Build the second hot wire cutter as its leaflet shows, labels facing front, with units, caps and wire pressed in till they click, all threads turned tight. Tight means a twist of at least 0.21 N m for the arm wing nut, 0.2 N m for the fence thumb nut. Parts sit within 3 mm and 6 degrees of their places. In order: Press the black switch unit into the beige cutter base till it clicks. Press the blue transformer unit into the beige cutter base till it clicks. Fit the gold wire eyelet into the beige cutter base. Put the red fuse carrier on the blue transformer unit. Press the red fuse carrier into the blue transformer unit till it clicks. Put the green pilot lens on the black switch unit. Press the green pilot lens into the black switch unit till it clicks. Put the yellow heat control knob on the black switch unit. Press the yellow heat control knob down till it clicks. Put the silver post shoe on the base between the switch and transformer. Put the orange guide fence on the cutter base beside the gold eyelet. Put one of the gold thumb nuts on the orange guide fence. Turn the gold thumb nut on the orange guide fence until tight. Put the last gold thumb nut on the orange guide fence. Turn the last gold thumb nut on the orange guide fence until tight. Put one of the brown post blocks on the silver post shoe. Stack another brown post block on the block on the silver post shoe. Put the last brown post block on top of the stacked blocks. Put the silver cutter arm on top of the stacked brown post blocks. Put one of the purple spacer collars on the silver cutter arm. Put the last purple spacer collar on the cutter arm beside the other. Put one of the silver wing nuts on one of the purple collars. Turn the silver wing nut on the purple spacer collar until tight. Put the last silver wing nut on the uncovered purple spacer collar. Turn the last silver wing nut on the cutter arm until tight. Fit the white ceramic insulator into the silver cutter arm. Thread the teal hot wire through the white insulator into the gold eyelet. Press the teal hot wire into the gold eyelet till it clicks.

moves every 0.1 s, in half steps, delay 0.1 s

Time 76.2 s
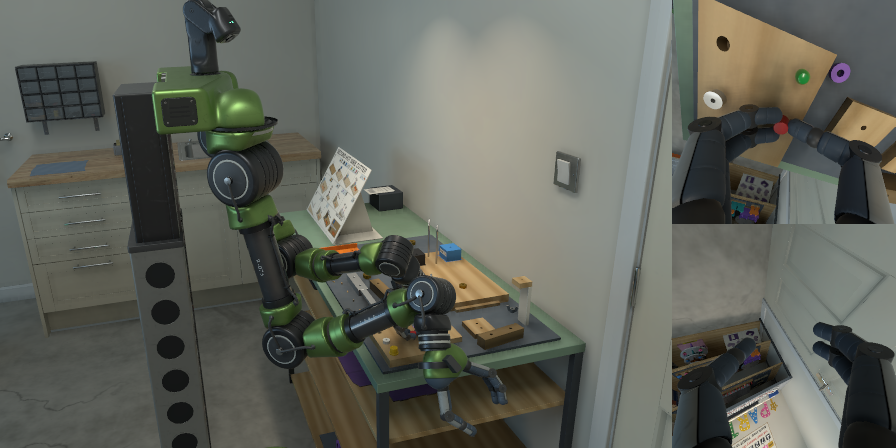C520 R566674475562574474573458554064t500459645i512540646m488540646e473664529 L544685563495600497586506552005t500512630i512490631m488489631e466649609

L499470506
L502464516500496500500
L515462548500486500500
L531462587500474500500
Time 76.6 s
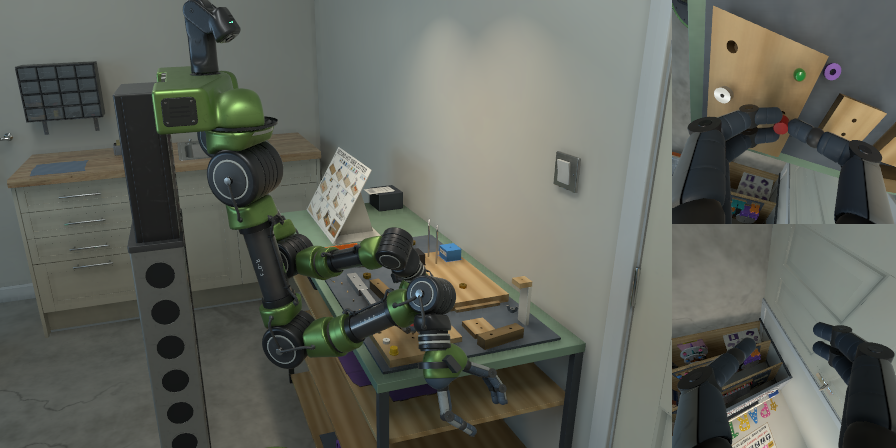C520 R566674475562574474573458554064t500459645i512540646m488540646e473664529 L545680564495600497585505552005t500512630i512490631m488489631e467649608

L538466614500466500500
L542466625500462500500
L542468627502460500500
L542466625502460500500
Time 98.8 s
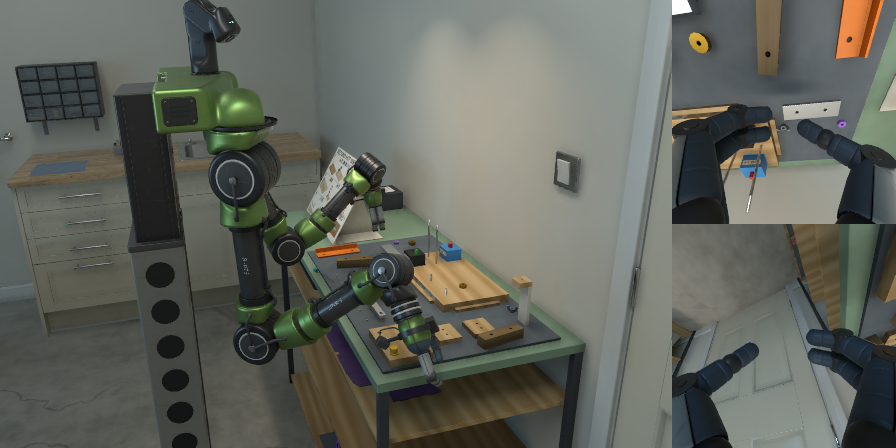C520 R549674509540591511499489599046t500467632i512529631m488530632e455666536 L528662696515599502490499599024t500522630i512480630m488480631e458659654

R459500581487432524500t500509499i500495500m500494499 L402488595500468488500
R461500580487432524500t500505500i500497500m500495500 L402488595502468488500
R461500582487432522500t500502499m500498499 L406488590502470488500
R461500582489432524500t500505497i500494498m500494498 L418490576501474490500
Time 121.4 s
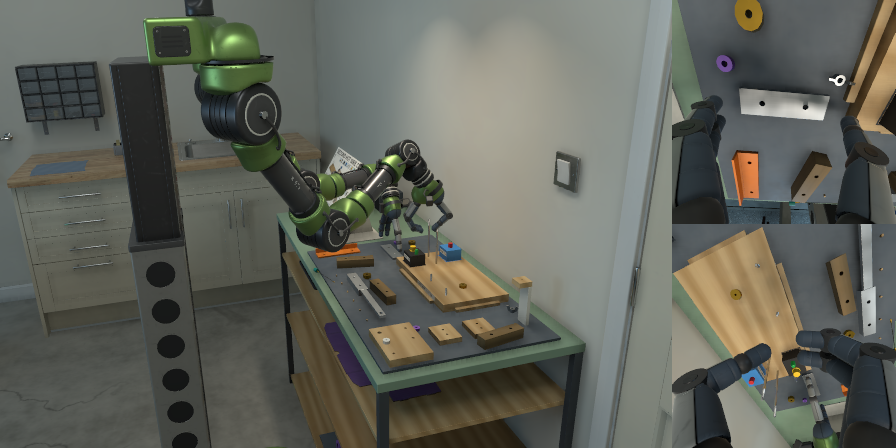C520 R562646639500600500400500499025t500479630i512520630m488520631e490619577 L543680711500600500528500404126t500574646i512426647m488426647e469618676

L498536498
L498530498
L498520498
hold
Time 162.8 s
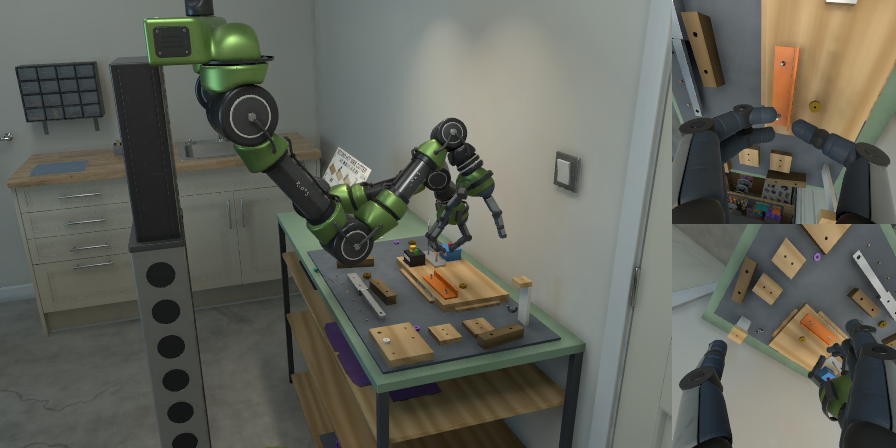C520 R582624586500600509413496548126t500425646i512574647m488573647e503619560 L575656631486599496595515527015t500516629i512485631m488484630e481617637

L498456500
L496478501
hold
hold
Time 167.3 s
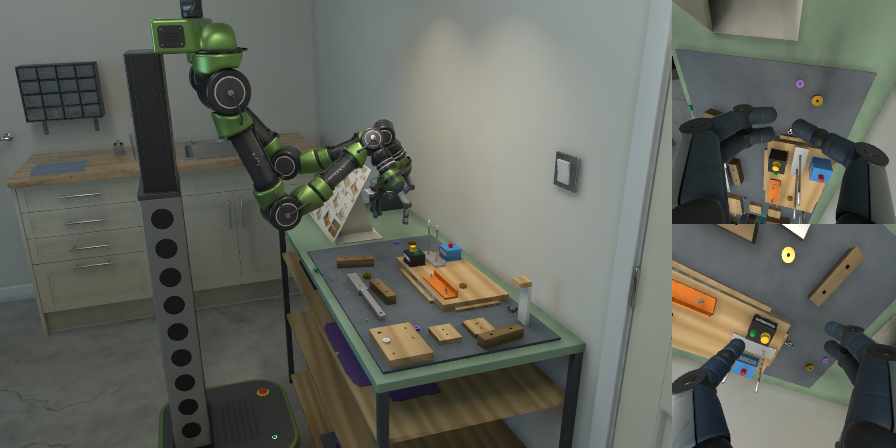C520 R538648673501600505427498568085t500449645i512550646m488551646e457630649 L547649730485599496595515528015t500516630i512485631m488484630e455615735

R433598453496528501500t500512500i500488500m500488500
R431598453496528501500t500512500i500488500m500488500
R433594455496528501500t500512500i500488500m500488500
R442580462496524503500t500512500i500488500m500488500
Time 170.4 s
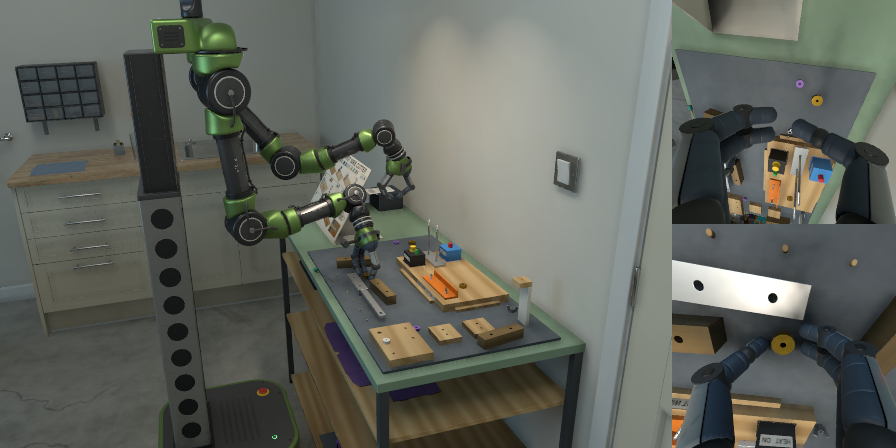C520 R520687661500600500449500586033t500475645i512524646m488525646e433636637 L547649730485599496595515528015t500516630i512485631m488484630e456615735

Rt500504500i500495500m500496500
Rt500504500i500495500m500496500
Rt500504500m500496500
Rt500504500i500495500m500496500
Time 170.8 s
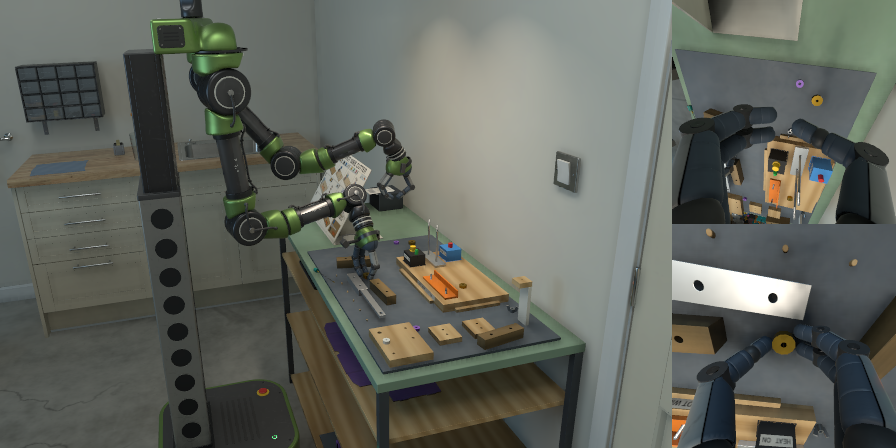C520 R520687661500600500449500586023t500479645i512518646m488520646e433636637 L547649730485599496595515528015t500516630i512485631m488484630e456615735

Rt500504500i500495500m500496500
Rt500499500i500495500m500496500
Rt500501500i500499500m500500501
Rt500504498i500498498m500498499
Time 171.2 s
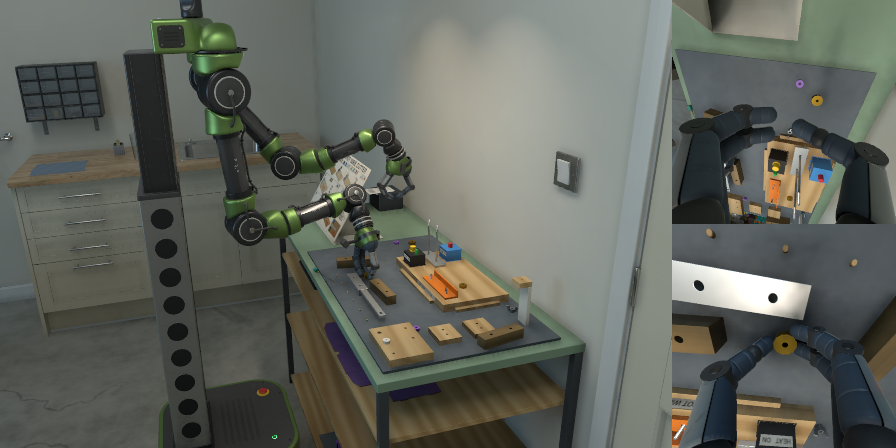C520 R520687661500600500449500586018t500480646i512515647m488517647e433636637 L547649730485599496595515528015t500516630i512485631m488484630e456615735

Rt500509497i500496498m500497498
Rt500510497i500495498m500495498
Rt500508497m500494498
Rt500507498i500494498
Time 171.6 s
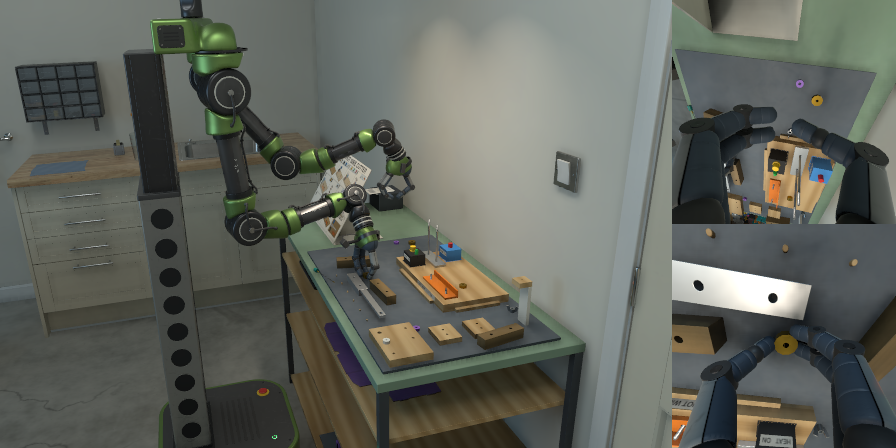C520 R520687661500600500449500586016t500483645i512515646m488517646e433636637 L547649730485599496595515528015t500516630i512485631m488484630e456615735

hold
Ri500493498
hold
hold
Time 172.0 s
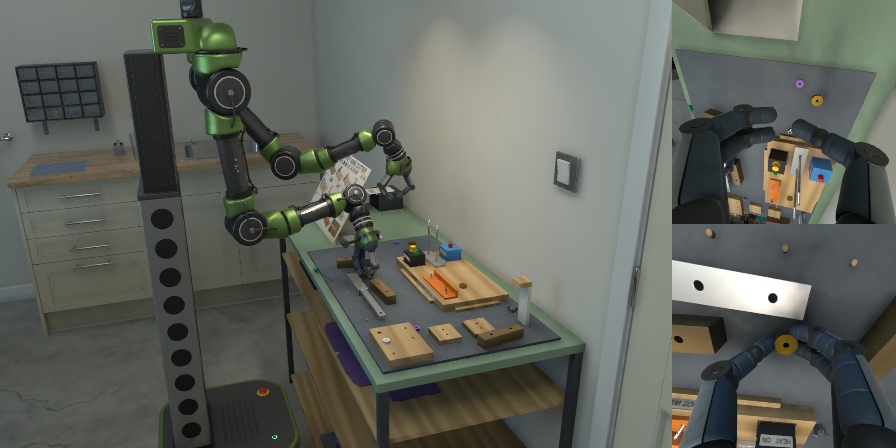C520 R520687661500600500449500586016t500483645i512515646m488517646e433636637 L547649730485599496595515528015t500516630i512485631m488484630e456615735

R498490500
R502478498
R521464491
R542454482
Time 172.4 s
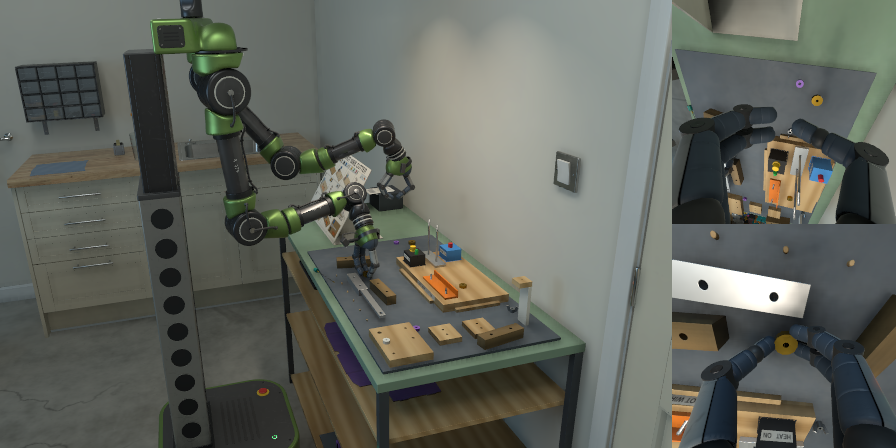C520 R520685660500600500449500586016t500483645i512515646m488517646e433636638 L547649730485599496595515528015t500516630i512485631m488484630e456615735

R570454470
R589458461
R603464457
R607464454
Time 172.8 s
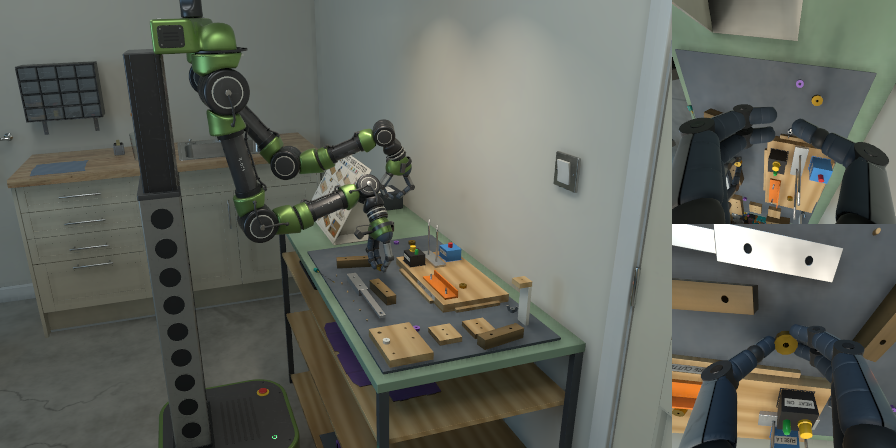C520 R532678655500600500449500586016t500483645i512515646m488517646e441635640 L547649730485599496595515528015t500516630i512485631m488484630e456615735

R606464452
R606464452
R605464455
R601468457
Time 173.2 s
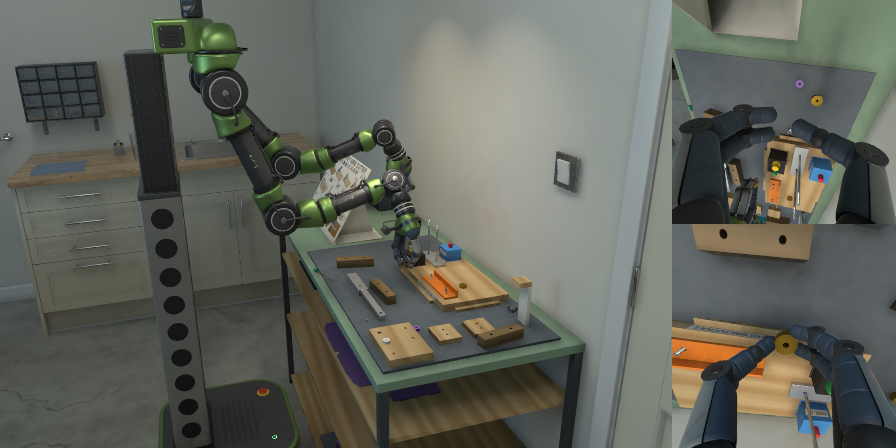C520 R552672647499600500449499586016t500483645i512515646m488517646e458631642 L547649730485599496595515528015t500516630i512485631m488484630e455615735

R580478466
R555490476
R526496486
R509498495
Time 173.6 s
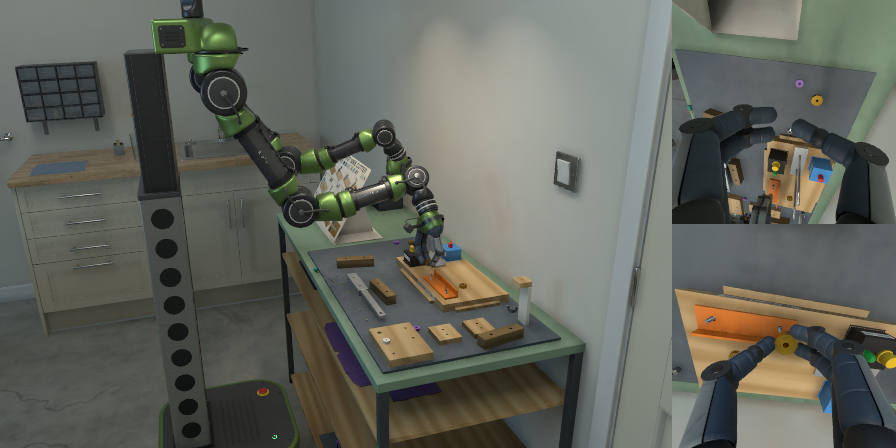C520 R565669641499600500449499586016t500483645i512515646m488517646e471625642 L547649729485599496595515528015t500516630i512485631m488484630e455615735

hold
hold
hold
R498508500502500500500
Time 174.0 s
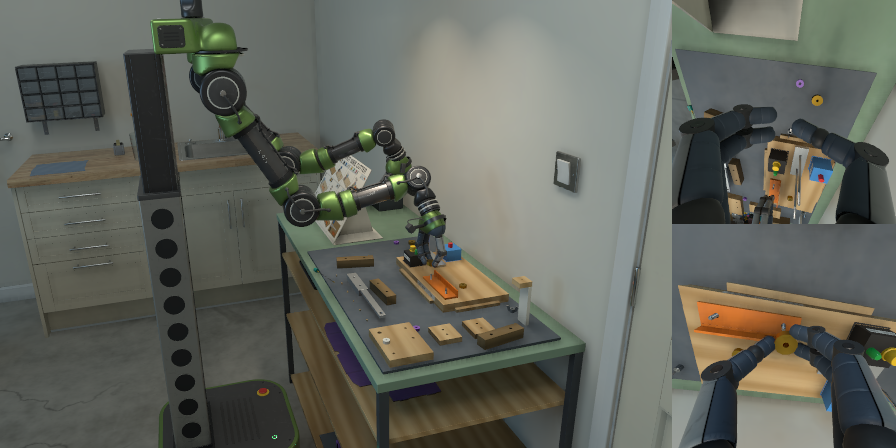C520 R566669641500600500449500586016t500483645i512515646m488517646e472624642 L547649729485599496595515528015t500516630i512485631m488484630e455615735

R498518498504500501500
R499526496507500503500
R499526496507500503500
R500516498
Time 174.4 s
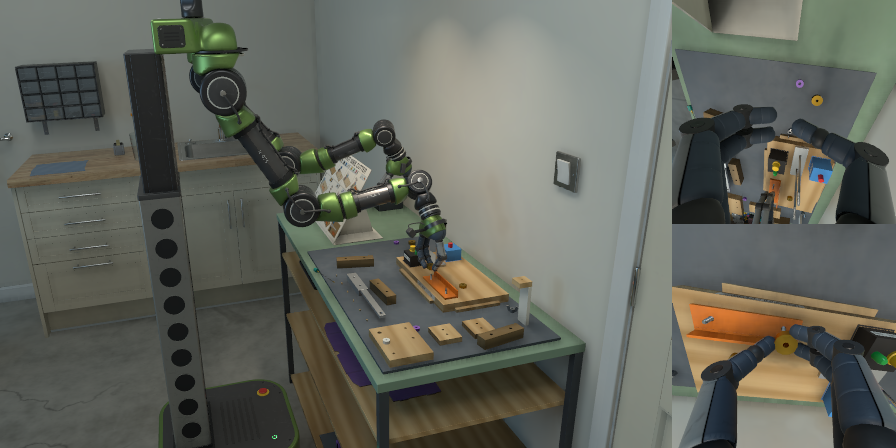C520 R566673640499600503449497586016t500483645i512515646m488517646e472624641 L547649730485599496595515528015t500516630i512485631m488484630e455615735

R498508500
R498504502
R498508502
R496512503
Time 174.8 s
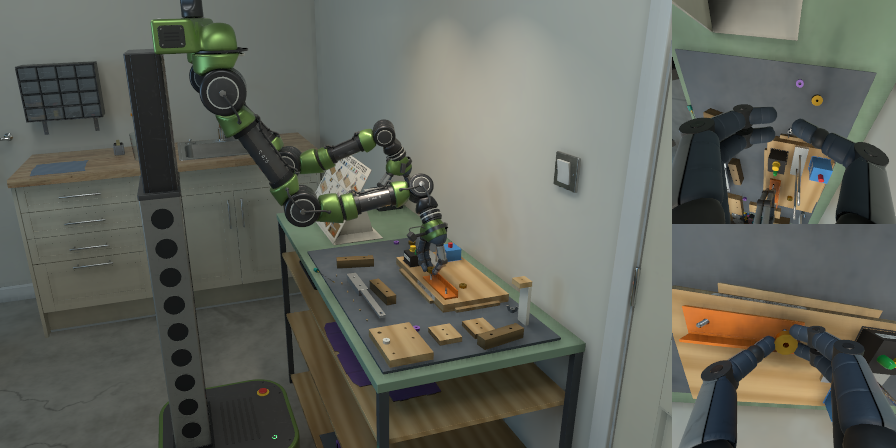C520 R566675640498600504449496586016t500483645i512515646m488517646e473624641 L547649729485599496595515528015t500516630i512485631m488484630e455615735

R496512501
R496508501
hold
hold
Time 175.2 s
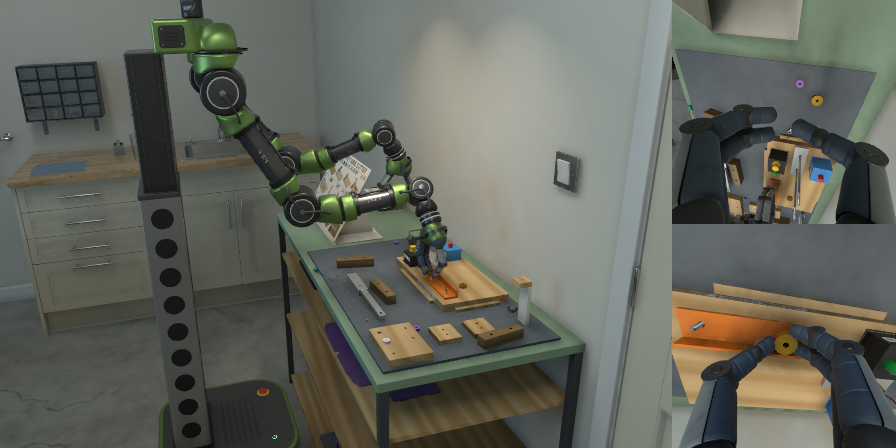C520 R566677640498600504449496586016t500483645i512515646m488517646e472624641 L547649729485599496595515528015t500516630i512485631m488484630e455615735

hold
R498502500
R498504500
R498506500
R498506500500502500500
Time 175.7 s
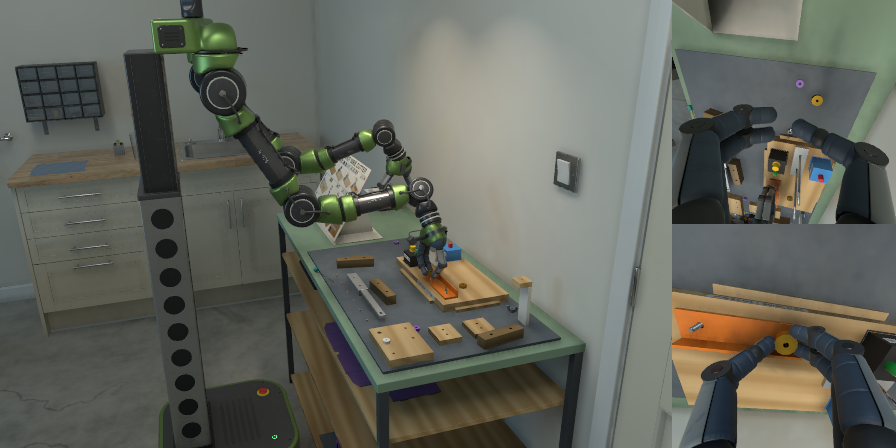C520 R566678640498600504449496586016t500483645i512515646m488517646e472624641 L547649729485599496595515528015t500516630i512485631m488484630e455615735

R498504500500518500500
R498502500500534500500t500505498i500495498m500495498
R496500501500532500500t500501500i500499500m500498500
Rt500499500i500501500m500501500
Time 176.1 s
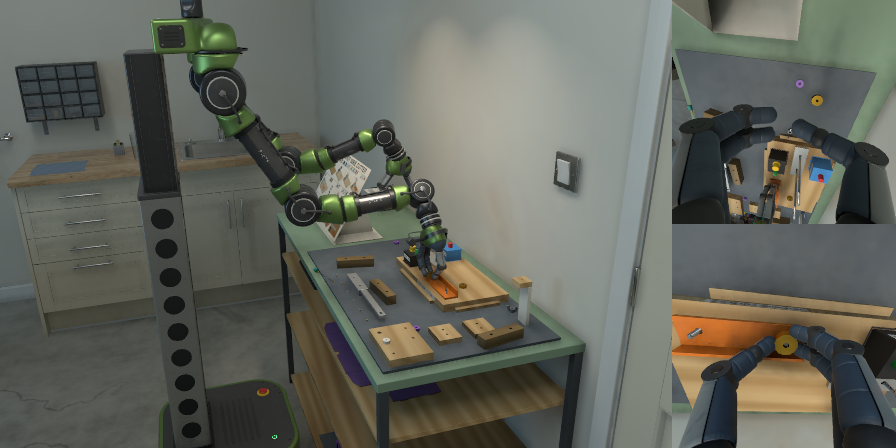C520 R566679640498600504457495590016t500483645i512515646m488517646e474623641 L547649730485599496595515528015t500516630i512485631m488484630e455615735

Rt500498500i500502500m500502500
Rt500497500i500504500m500503500
Rt500497500m500503500
hold
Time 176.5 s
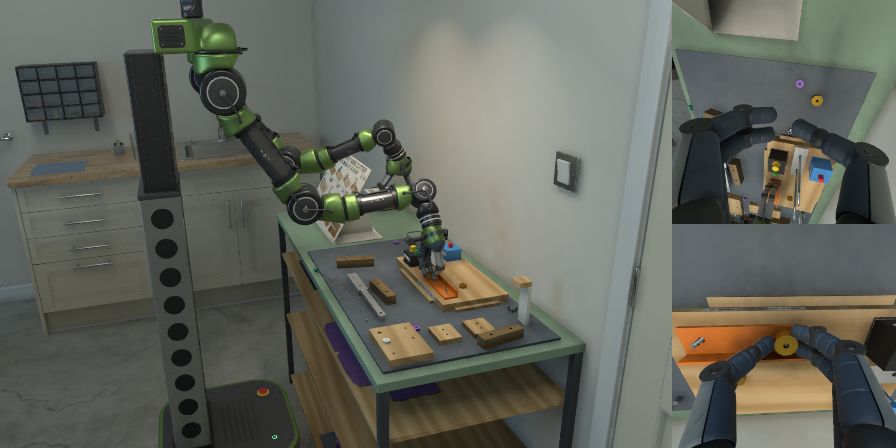C520 R566679640499600504464495593020t500481645i512517647m488519646e475623641 L547649730485599496595515528015t500516630i512485631m488484630e455615735

Ri500503500m500501500
Rt500499500i500503500
hold
Rt500499500
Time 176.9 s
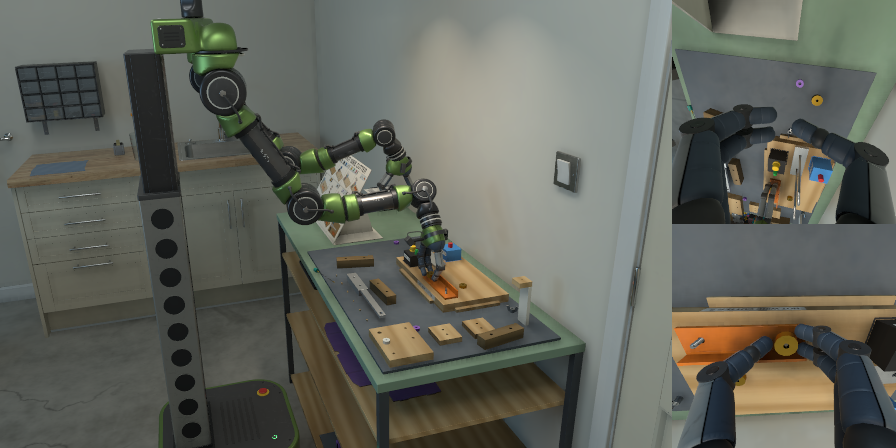C520 R566679640498600504464495593026t500478645i512521647m488521647e475623641 L547649729485599496595515528015t500516630i512485631m488484630e455615735

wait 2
R498488502
R498478502
R498470502
R498470500t500503500i500496500m500496500
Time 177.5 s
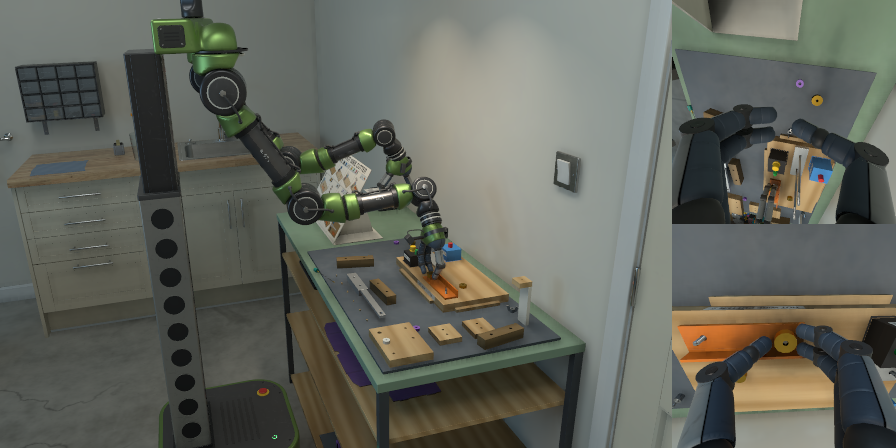C520 R566677640498600504464495593027t500478645i512522647m488521647e475623642 L547649729485599496595515528015t500516630i512485631m488484630e455615735

R498478502493500497500t500504500i500495500m500495500
R498486502487500496500i500495500
R499494504487500496500t500504500i500495500m500495500
R498500502t500504500i500495500m500495500
